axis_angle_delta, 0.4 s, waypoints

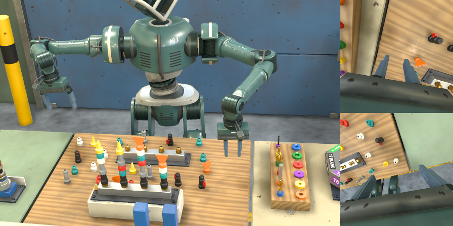R 346 -396 203, 3 16 -99, -24 -96 -16, 110. L 553 289 109, 0 0 -100, 0 -100 0, 36. Base. Camera 2057 207 1179, -86 -8 -51, -6 100 -6

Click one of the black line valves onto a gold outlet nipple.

right position: 9.0 5.6 -7.3; rotation: -0.88 0.45 0.15 5.3
left position: 0.0 0.0 0.0
base: 0.0 0.0 0.0
